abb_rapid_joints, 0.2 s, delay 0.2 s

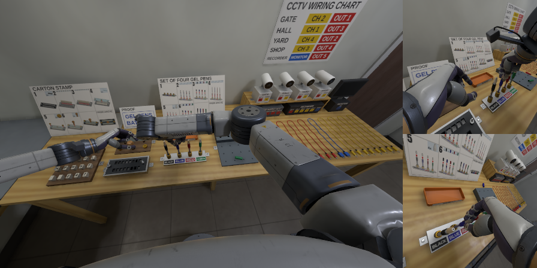R joints 77 -4 -95 78 49 -108 128, 540 64 137, 1 0 -100, 67 -74 1, 4, tips 14 37 124, 24 55 125, 7 57 125, -10 43 56, -22 41 51. L joints 93 71 -127 100 21 23 99, 533 249 175, 3 -73 -68, -92 24 -30, 10, tips 15 -29 124, 15 -64 125, 7 -44 74, -10 -40 66, -21 -39 60. Torso joints 728. Base. Head -7 49. Camera 128 -9 657, 66 -8 -75, -12 -99 0
T_ROB_R: MoveAbsJ [77.2,-4.1,-94.8,77.6,49.4,-107.6,128.0], vmax, fine, tool0;
T_ROB_R: g_MoveTo 3.9;
T_ROB_R: Set_thumb [14.2,37.0,124.3];
T_ROB_R: Set_index [23.9,55.1,125.0];
T_ROB_R: Set_middle [6.5,56.5,125.3];
T_ROB_R: Set_ring [-10.2,42.7,55.8];
T_ROB_R: Set_little [-21.9,41.5,51.1];
T_ROB_L: MoveAbsJ [93.5,71.0,-127.0,99.6,21.5,22.8,99.1], vmax, fine, tool0;
T_ROB_L: g_MoveTo 10.0;
T_ROB_L: Set_thumb [15.2,-29.0,124.0];
T_ROB_L: Set_index [15.4,-64.3,124.9];
T_ROB_L: Set_middle [6.5,-43.7,74.1];
T_ROB_L: Set_ring [-9.9,-40.1,66.0];
T_ROB_L: Set_little [-21.0,-39.0,59.5];
Set_torso [727.7];
Set_base [0.0,0.0,0.0];
Set_head [-6.9,48.7];

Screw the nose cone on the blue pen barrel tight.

T_ROB_R: MoveAbsJ [77.3,-4.0,-94.8,77.6,49.5,-107.5,127.8], vmax, fine, tool0;
T_ROB_R: g_MoveTo 17.7;
T_ROB_R: Set_thumb [14.9,29.6,123.7];
T_ROB_R: Set_index [23.8,63.3,125.0];
T_ROB_R: Set_middle [6.5,62.8,125.5];
T_ROB_R: Set_ring [-10.2,39.7,58.8];
T_ROB_R: Set_little [-21.9,40.5,55.1];
T_ROB_L: g_MoveTo 10.2;
T_ROB_L: Set_thumb [15.2,-28.5,124.0];
T_ROB_L: Set_index [15.3,-64.4,124.8];
T_ROB_L: Set_middle [6.4,-43.6,73.4];
T_ROB_L: Set_little [-20.7,-39.0,59.6];
Set_base [0.0,-0.1,0.0];
